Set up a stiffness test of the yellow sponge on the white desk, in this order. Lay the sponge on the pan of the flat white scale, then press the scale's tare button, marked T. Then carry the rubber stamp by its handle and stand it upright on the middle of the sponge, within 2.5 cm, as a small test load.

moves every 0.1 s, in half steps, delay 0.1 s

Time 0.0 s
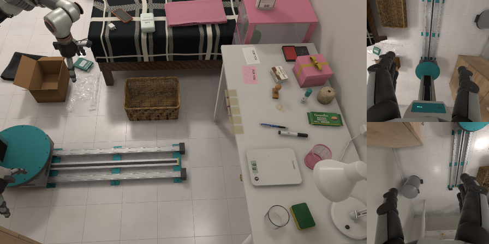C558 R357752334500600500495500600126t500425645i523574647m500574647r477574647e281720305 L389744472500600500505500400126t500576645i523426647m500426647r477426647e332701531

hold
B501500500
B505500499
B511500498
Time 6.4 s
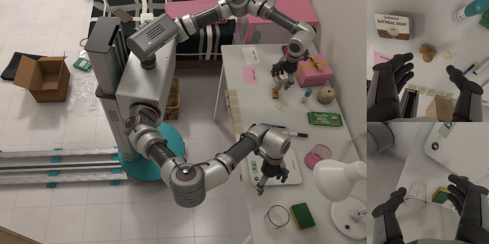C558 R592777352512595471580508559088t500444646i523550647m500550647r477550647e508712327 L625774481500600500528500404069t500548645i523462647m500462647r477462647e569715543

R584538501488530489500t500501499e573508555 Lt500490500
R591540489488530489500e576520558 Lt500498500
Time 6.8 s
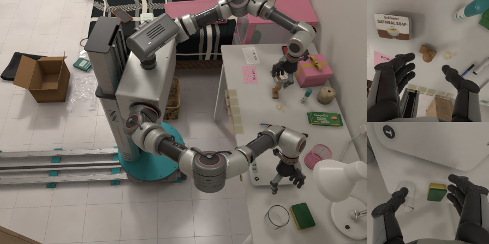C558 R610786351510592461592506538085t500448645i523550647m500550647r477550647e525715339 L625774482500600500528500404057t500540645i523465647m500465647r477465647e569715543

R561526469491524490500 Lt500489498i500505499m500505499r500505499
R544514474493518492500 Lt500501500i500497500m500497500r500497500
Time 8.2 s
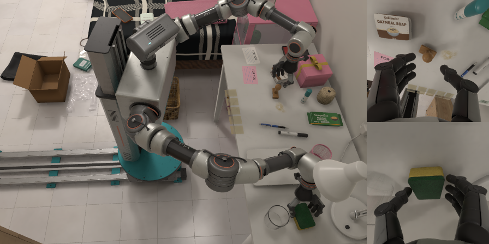C558 R625797328507589454598503522073t500455645i523546647m500546647r477546647e537731345 L625774481500600500528500404051t500535645i523466646m500466646r477466646e569715543

hold
hold
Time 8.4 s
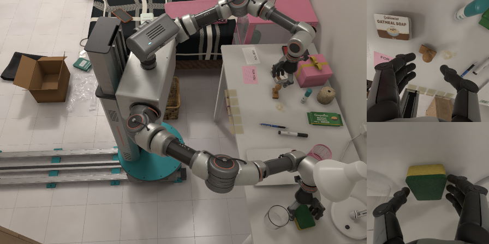C558 R626798326508589454598503522079t500451645i523548647m500548647r477548647e537732344 L625774481500600500528500404051t500535645i523466646m500466646r477466646e569715543

hold
Rt500504500i500497500m500497500r500497500
Rt500510500i500491500m500491500r500491500
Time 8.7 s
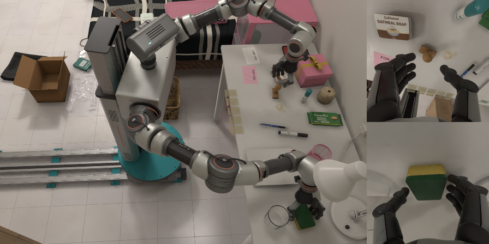C558 R626798326508588454598503522080t500450645i523548647m500548647r477548647e537732344 L625774481500600500528500404051t500535645i523466646m500466646r477466646e569715543

Rt500512500i500488500m500488500r500488500
Rt500503500i500499500m500499500r500499500
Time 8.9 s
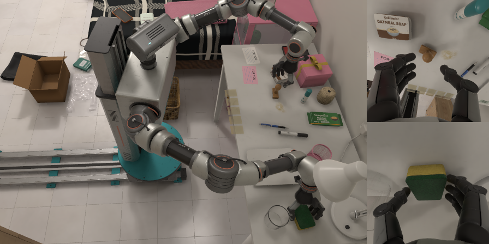C558 R626798326508588454598503522071t500455645i523544647m500544647r477544647e537732344 L625774481500600500528500404051t500535645i523466646m500466646r477466646e569715543

Rt500515498i500493499m500493499r500493499
Rt500502500i500496500m500496500r500496500
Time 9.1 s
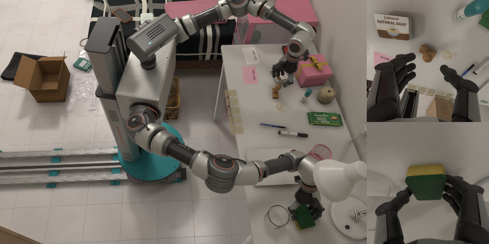C558 R626798326508588454598503522064t500459645i523540647m500540647r477540647e537732344 L625774481500600500528500404051t500535645i523466646m500466646r477466646e569715543

Rt500507499
Rt500519496i500487499m500488499r500488499
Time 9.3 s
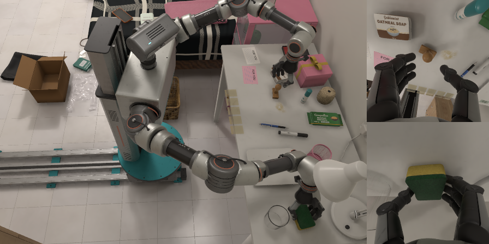C558 R626798326508588454598503522058t500462645i523538646m500538646r477537646e537732344 L625774481500600500528500404051t500535645i523466646m500466646r477466646e569715543

R499498503t500530491i500483497m500483497r500484497
R496488520t500524494i500485498m500486498r500486498
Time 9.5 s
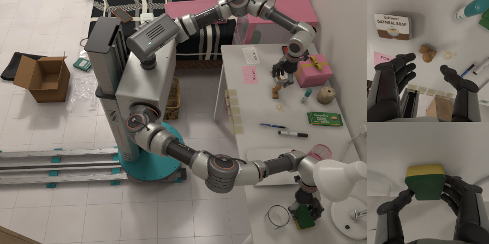C558 R626798326508588454598503522049t500467644i523535646m500534646r477533646e537732344 L625774481500600500528500404051t500535645i523466646m500466646r477466646e569715543

R490476543t500515497m500489499
R485470567t500506500r500495500
